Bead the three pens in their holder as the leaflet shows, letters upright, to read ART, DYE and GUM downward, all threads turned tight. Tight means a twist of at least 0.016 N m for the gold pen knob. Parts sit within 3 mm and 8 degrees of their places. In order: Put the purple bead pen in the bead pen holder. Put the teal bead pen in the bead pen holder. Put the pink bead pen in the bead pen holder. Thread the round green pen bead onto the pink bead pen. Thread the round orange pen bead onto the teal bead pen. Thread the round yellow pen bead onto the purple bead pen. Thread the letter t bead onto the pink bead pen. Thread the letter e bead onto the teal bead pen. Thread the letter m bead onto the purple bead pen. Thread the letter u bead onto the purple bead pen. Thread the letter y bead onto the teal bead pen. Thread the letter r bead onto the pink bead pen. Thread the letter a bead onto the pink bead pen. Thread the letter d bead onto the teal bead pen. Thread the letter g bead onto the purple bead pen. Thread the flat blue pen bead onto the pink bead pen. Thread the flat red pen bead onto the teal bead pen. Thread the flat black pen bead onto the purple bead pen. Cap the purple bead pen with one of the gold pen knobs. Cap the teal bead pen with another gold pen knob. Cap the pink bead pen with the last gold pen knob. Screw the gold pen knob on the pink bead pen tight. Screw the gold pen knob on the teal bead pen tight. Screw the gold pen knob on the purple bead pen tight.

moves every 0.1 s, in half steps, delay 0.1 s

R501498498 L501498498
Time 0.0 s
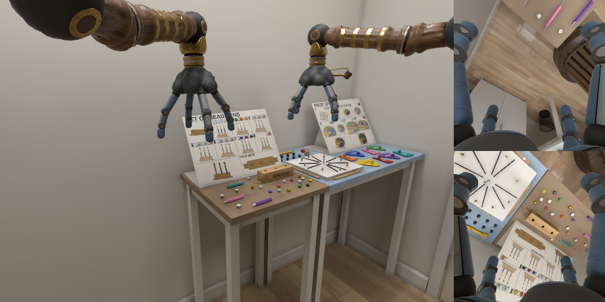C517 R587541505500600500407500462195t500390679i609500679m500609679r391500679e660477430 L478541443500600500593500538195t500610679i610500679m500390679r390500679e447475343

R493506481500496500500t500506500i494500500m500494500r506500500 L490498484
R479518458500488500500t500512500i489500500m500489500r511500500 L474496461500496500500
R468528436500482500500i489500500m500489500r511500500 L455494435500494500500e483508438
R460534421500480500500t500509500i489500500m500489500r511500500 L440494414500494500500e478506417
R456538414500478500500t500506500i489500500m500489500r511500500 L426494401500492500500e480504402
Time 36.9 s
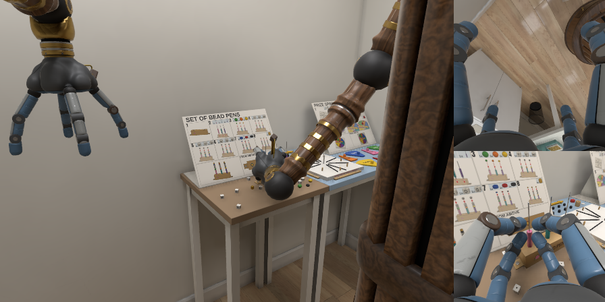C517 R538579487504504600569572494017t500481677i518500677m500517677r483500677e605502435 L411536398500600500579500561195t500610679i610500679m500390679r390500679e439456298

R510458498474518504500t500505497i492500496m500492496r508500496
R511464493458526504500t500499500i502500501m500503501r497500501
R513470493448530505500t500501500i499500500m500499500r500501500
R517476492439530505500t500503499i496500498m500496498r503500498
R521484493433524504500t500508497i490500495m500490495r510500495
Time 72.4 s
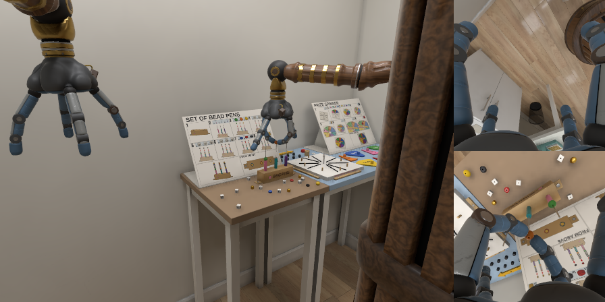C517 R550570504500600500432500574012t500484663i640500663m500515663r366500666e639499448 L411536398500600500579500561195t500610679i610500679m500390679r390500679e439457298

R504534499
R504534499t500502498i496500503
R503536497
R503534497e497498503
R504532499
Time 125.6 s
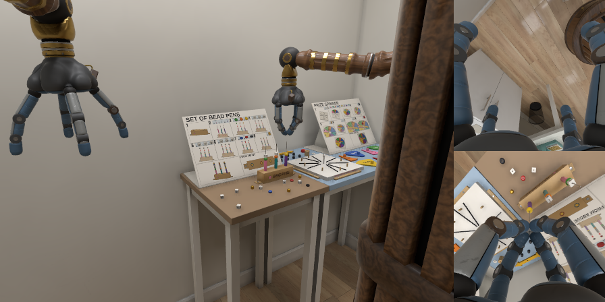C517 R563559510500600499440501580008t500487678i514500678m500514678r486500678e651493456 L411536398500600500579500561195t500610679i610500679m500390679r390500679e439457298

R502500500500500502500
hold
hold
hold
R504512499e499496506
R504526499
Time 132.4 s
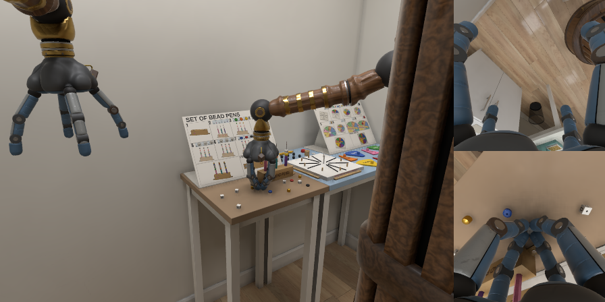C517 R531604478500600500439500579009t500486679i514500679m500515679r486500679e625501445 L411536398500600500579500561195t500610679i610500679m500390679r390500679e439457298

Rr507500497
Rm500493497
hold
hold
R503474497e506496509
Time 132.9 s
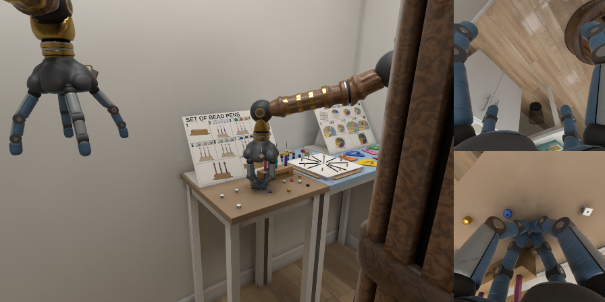C517 R531604478500600500439500579008t500486678i514500678m500514678r486500678e625501445 L411536398500600500579500561195t500610679i610500679m500390679r390500679e439457298

R503446497
R502426501i494500497r507501496
R503418497m501493496
R503414497e512494516
R504414499e509490520
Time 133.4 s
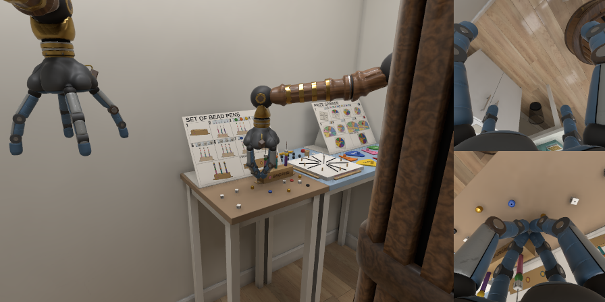C517 R531590478499600500439499579008t500486678i514500678m500514679r486500679e630501445 L411536398500600500579500561195t500610679i610500679m500390679r390500679e439456298

R505414503e505490521
R508416506e505488521
R524420521500504498500e512488522
R538428536500506498500
R554450553500506500500
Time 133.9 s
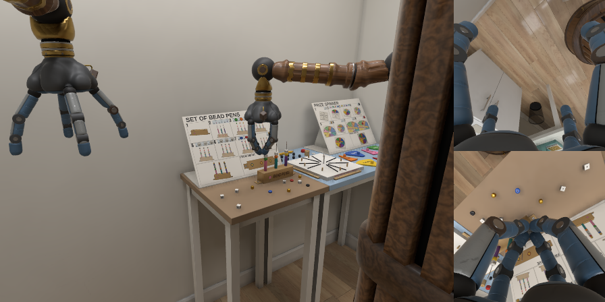C517 R533567480500600501440499580008t500486678i514500678m500514678r486500678e634499449 L411536398500600500579500561195t500610679i610500679m500390679r390500679e439456298

R566472566500508500500
R573486571498508499500e535488518
R571492571500508498500e536484520
R571494571500508498500e533486517
R568494568500508500500e531486515
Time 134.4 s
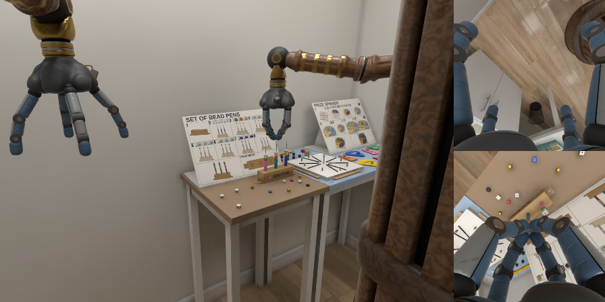C517 R550559497500600500446500584008t500486678i514500678m500514678r486500678e644497452 L411536398500600500579500561195t500610679i610500679m500390679r390500679e439457298

R557494556500508500500
R543496541
R524498521501502498500
hold
hold
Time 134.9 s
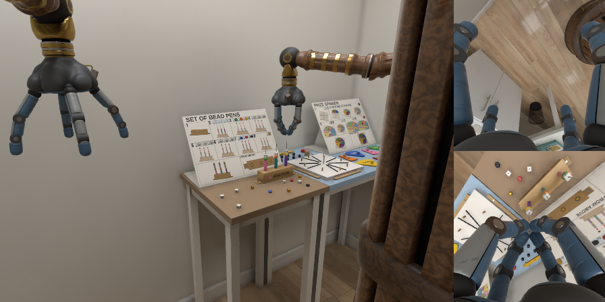C517 R563559511500600500450500587008t500486678i514500678m500514678r486500678e650494454 L411536398500600500579500561195t500610679i610500679m500390679r390500679e439456298

hold
hold
hold
R506514499
R506528499
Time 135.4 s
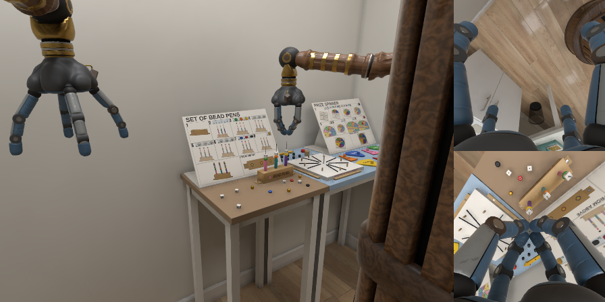C517 R562559511501600500450500587008t500486678i514500678m500514678r486500678e650494454 L411536398500600500579500561195t500610679i610500679m500390679r390500679e439456298

R504528499
R502522500500500502500
R501518498
R501512498
R503506497i493499497
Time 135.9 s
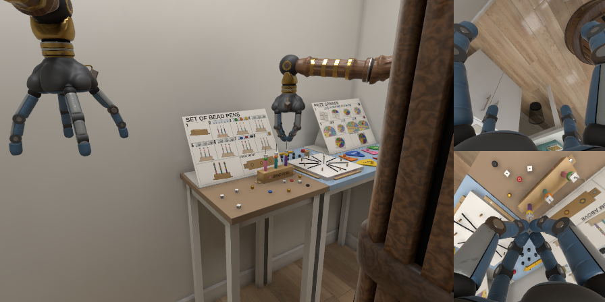C517 R563566511500600500450500587008t500486678i514500678m500514678r486500678e650495452 L411536398500600500579500561195t500610679i610500679m500390679r390500679e439456298

hold
hold
hold
R502514500
R502528500
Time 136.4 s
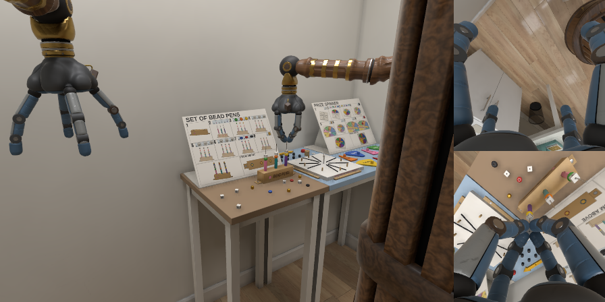C517 R563567511500600500450500587008t500486678i514500679m500514678r486500678e650496452 L411536398500600500579500561195t500610679i610500679m500390679r390500679e439456298

R502532500
R502528500t500504498i495499497m500495497r505500497
R503516497t500501499i498500499m500498499r502500499
Rt500499500i501500500m500501500r499500500e502496508
Rt500499500i501500500m500501500r499500500
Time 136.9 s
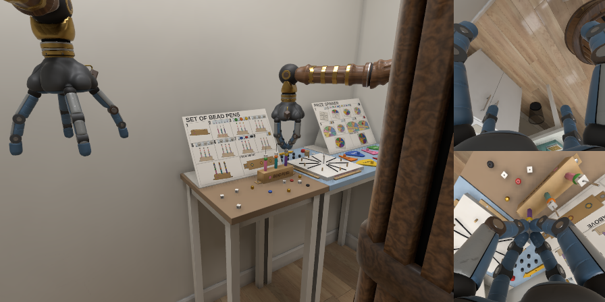C517 R563574511500600500450500587009t500486679i514500679m500514679r486500679e648497451 L411536398500600500579500561195t500610679i610500679m500390679r390500679e439456298

Rt500498500i502500500m500502500r498500500
Rt500498500i502500500m500502500r498500500
Ri502500500
Ri502500500
Rt500499500m500501500r499500500
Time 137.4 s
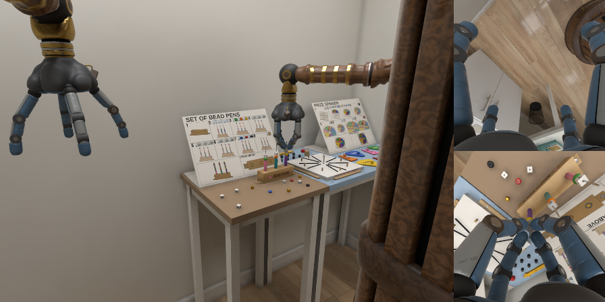C517 R563574511500600500450500587014t500483679i517500679m500517679r483500679e649496451 L411536398500600500579500561195t500610679i610500679m500390679r390500679e439457298

hold
Rm500501500r499500500
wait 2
R502470500t500494500i506500500m500506500r494500500
R501444498500498500500t500491500i509500500m500509500r491500500
R501440487500490500500
R498452474500478500500
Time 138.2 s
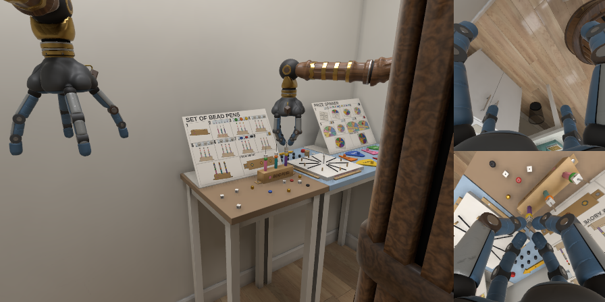C517 R563568511500600500450500586024t500478679i522500679m500522678r479500678e650496452 L411536398500600500579500561195t500610679i610500679m500390679r390500679e439456298

R496472466498470500500
R495490462498466500500
R493496463500464500500e511492512
R495498462500464500500e512490514
R494500460498466500500
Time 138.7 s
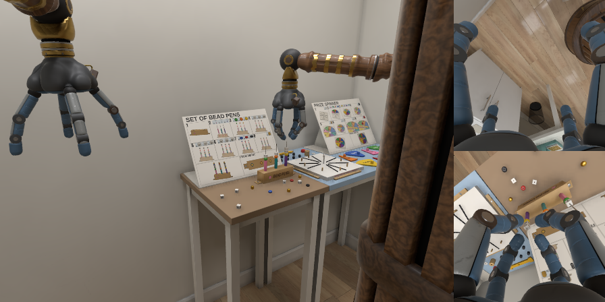C517 R561561502500600501428499569034t500473679i527500679m500527679r473500679e653494453 L411536398500600500579500561195t500610679i610500679m500390679r390500679e439457298

R494504460498466500500
R494512460498464500500
R495524462500466500500
R496548466500470500500
R497574472498474500500
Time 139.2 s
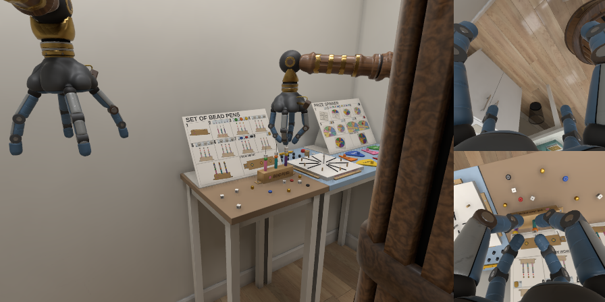C517 R558564492500600500409500542034t500473679i527500679m500527679r473500679e656493454 L411536398500600500579500561195t500610679i610500679m500390679r390500679e439457298

R500590484498486500500
R502590493500496500500
R501576498e484508492
R501556498
R504528499
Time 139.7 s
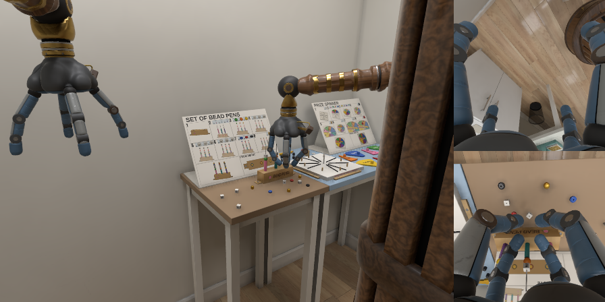C517 R558586488500600499405501530034t500473679i527500679m500527679r473500679e653495452 L411536398500600500579500561195t500610679i610500679m500390679r390500679e439457298

R504506499
hold
hold
R502518500
R502538500
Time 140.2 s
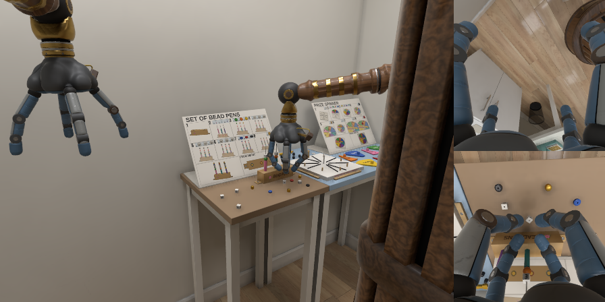C517 R558590488500600500405500530034t500473679i527500679m500527679r473500679e653496451 L411536398500600500579500561195t500610679i610500679m500390679r390500679e439457298

R502544500
R504540499
R503532497
R501522498
R502518500
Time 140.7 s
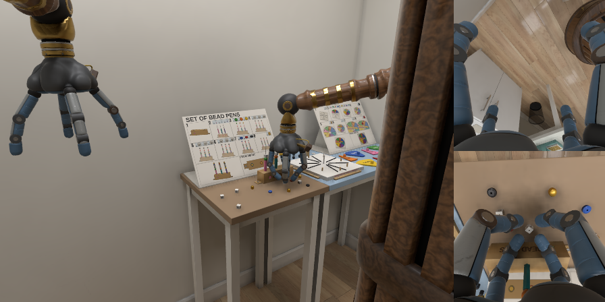C517 R558601488500600500405500530034t500473679i527500679m500527679r473500679e649497449 L411536398500600500579500561195t500610679i610500679m500390679r390500679e439457298

R502518500
hold
R502504501
Rm497503501
Rt500502500i498500500m498500501r502500500
Rt500504500i495500500m498497501r504500500
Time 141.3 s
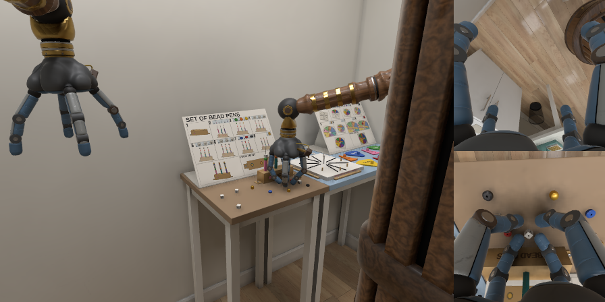C517 R558604487500600500405500530031t500474679i527500679m502524678r474500679e648498449 L411536398500600500579500561195t500610679i610500679m500390679r390500679e439457298

hold
Rt500504500i495500500m498496500r504500500
R504502499t500504500i495500500m499495500r504500500
Rt500504500i495500500r504500500
Rt500504500i495500500m500495500r504500500
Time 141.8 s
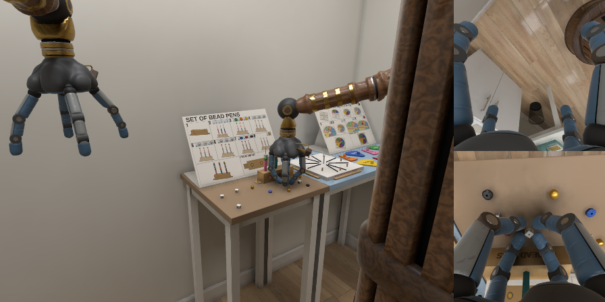C517 R557604488500600500405500530020t500480679i520500679m500519679r479500679e648498449 L411536398500600500579500561195t500610679i610500679m500390679r390500679e439457298

Rt500504500i495500500m500495500r505500500
Rt500504500i495500500m500495500
Rt500504500i495500500m500495500r505500500
Rt500504500i495500500m500495500r505500500
Rt500501500i499500500m500499500r501500500
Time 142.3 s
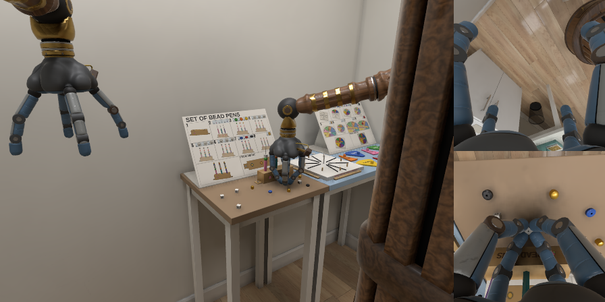C517 R557604488500600500405500530009t500485679i514500679m500514679r484500679e648498449 L411536398500600500579500561195t500610679i610500679m500390679r390500679e439457298

Rt500503498i495500497m500495497r505500497
Rt500505497i492500495m500492495r507500495
hold
Ri493500496m500493496
hold
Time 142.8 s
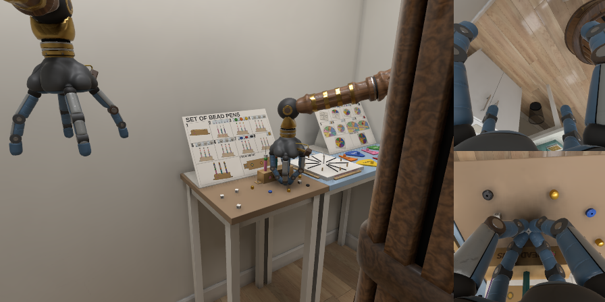C517 R558604488500600500405500530008t500485679i513500679m500513679r485500678e648498449 L411536398500600500579500561195t500610679i610500679m500390679r390500679e439457298

hold
R504476499
R502446500
R502426500t500504497i494500496e522486515
R503420497
R502414501500502500500
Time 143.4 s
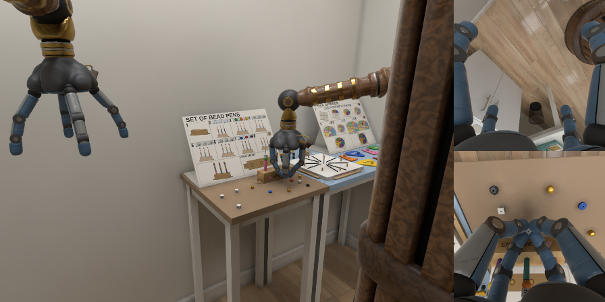C517 R558594488500600500405500530008t500485679i513500679m500513679r485500678e652497450 L411536398500600500579500561195t500610679i610500679m500390679r390500679e439457298

R499414504498506500500r506501497
R497418511498516500500
R495422520500526498500
R492436525500532498500
R490450525500534500500
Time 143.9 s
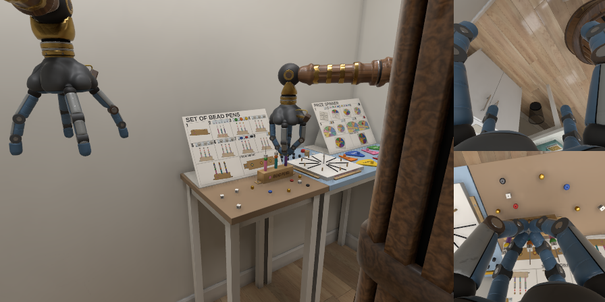C517 R557572490499600500409499541008t500485678i513500678m500513678r485500678e654495452 L411536398500600500579500561195t500610679i610500679m500390679r390500679e439456298

R490462525500536500500
R490468527500536500500e474500511
R490472527500534500500e475498514
R490474527500534500500e474498511
R492476525500534500500e475498508
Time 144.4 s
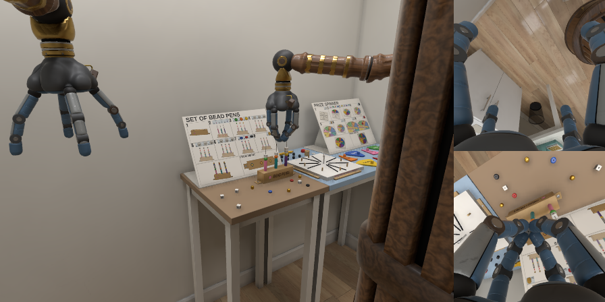C517 R553561498500600500427500569008t500485678i513500678m500513678r485500678e648495454 L411536398500600500579500561195t500610679i610500679m500390679r390500679e439457298

R491478523502534500500e478498510
R494492518502526500500
R497506513500518502500
hold
R502502500502502500500
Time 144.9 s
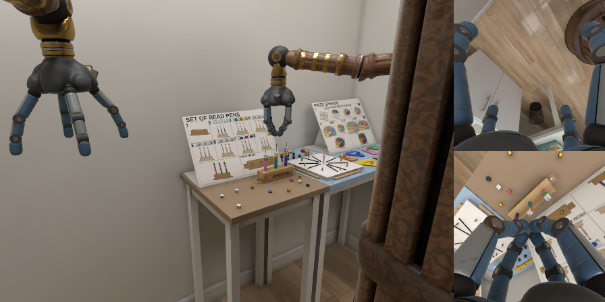C517 R551558504500600499449500586008t500485678i513500678m500513678r485500678e643495455 L411536398500600500579500561195t500610679i610500679m500390679r390500679e439457298

R501500498502500500500
hold
R502498500
hold
hold
hold
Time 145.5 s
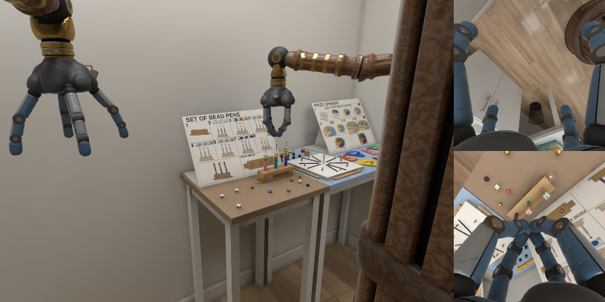C517 R550559504500600500449500586008t500485678i513500678m500513678r485500678e642495455 L411536398500600500579500561195t500610679i610500679m500390679r390500679e439457298

R504514499
R504528499
R502528500
R502522500
R504516499
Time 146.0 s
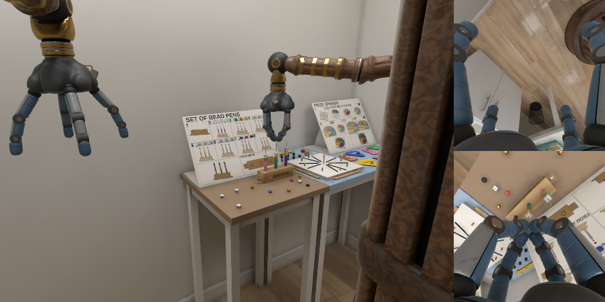C517 R550564504500600500449500586008t500485678i513500678m500513678r485500678e642496454 L411536398500600500579500561195t500610679i610500679m500390679r390500679e439457298

R504512499
R502506500
hold
hold
hold
R503512497
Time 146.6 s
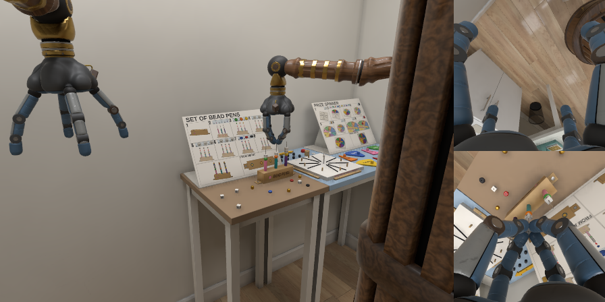C517 R550566504500600500449500586008t500485678i513500678m500513678r485500678e641497453 L411536398500600500579500561195t500610679i610500679m500390679r390500679e439457298

R503524497
R503528497
R503524497t500503499i496500498m500495497r505500498
R501514498t500501499i499500499m500498499r502500499
Rt500499500i501500500m500501500r499500500
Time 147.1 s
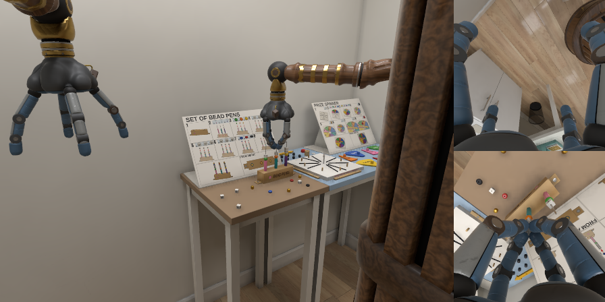C517 R550572504500600500449500586008t500485678i513500678m500513678r485500678e641498451 L411536398500600500579500561195t500610679i610500679m500390679r390500679e439457298

Rt500499500i501500500m500501500r499500500
Rt500498500i502500500m500502500r498500500
R504498499
hold
Ri502500500m500503500
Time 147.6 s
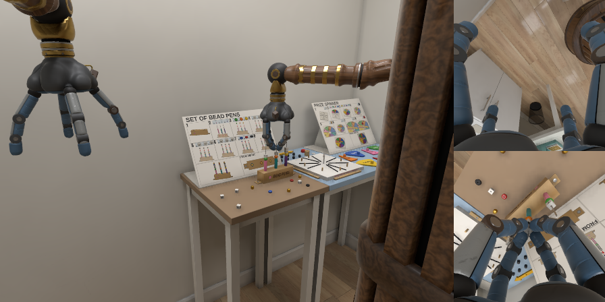C517 R550573504500600500449500586012t500483678i515500678m500515679r483500679e641498451 L411536398500600500579500561195t500610679i610500679m500390679r390500679e439457298

Ri502500500
hold
hold
R502468500t500498500i503500500m500503500r497500500e503490514
R499440496e505488519
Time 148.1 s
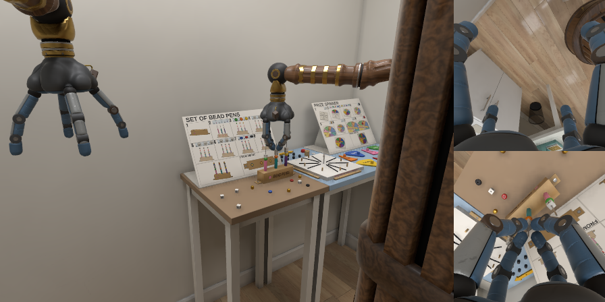C517 R550573504500600500449500586015t500483678i517500678m500518679r483500679e641498451 L411536398500600500579500561195t500610679i610500679m500390679r390500679e439457298

R481434482500504500500e490490517
R458448465498508500500t500499501i501500501e472496513
R438478449500510500500e456500507
R426512440500512500500
R423526437500512500500
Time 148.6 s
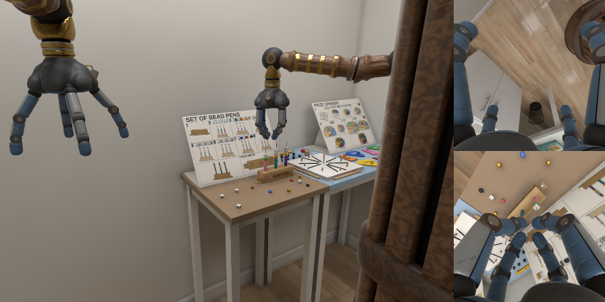C517 R542560497500600500454500589020t500480679i520500679m500520679r480500679e637496454 L411536398500600500579500561195t500610679i610500679m500390679r390500679e439457298

R422528435500512500500
R422528435500512502500e437498497
R423526437500512502500e438494501
R423526437500514502500e436492499
R422528435500514502500
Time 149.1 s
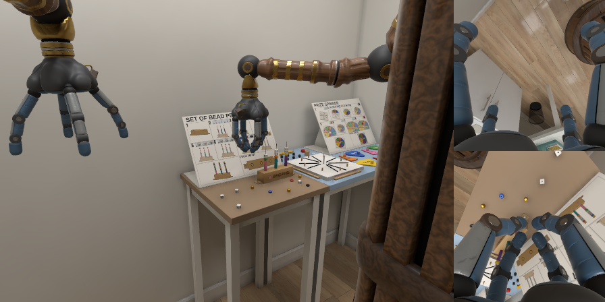C517 R519568480501600500465501594020t500480679i520500679m500520679r480500679e620497452 L411536398500600500579500561195t500610679i610500679m500390679r390500679e439456298

R423528437500512502500
R426534440501512504500
R436552450501510504500
R451568459501508504500e442488490
R471566476
